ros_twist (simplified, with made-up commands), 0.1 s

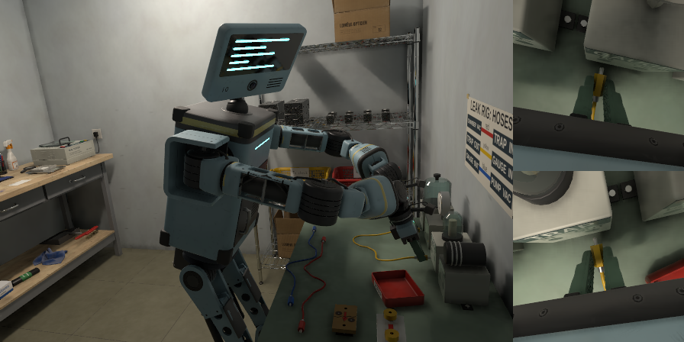R 606 -57 894, 40 0 -91, 1 -100 1, 14. L 604 142 895, 41 1 -91, 1 -100 -1, 14. Base. Camera 487 -1185 1473, -30 92 -26, 95 28 -9

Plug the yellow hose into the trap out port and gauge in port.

right_twist: {linear: {x: 0.029, y: 0.001, z: -0.003}, angular: {x: -0.02, y: 0.05, z: 0.00}}
right_gripper: {position: 0.000}
left_twist: {linear: {x: 0.031, y: 0.003, z: -0.002}, angular: {x: 0.00, y: 0.00, z: 0.00}}
left_gripper: {position: 0.000}
cmd_vel: {linear: {x: 0.000, y: 0.000}, angular: {z: 0.00}}
